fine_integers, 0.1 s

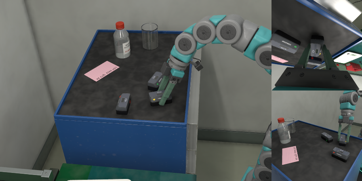R 437 115 869, 30 30 -91, -70 71 0, 39. Camera -107 965 1686, 48 -63 -61, -82 -56 -7
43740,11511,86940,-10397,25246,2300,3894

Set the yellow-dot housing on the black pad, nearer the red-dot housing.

43807,11509,86822,-10388,25246,2281,6194
